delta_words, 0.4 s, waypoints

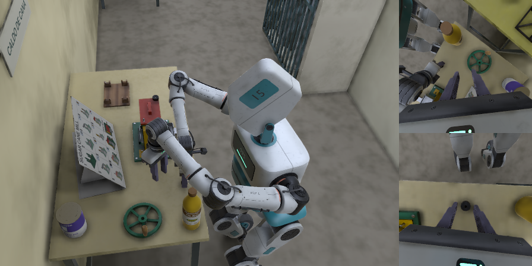R -15 1417 1005, 0 100 0, 6 0 -100, 50. L -110 1174 860, 0 100 0, -62 0 -79, 39. Base. Camera 2251, 3 73 68, 100 -4 0

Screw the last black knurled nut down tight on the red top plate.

R down 17 tipaway 0 L right 0 B500500500
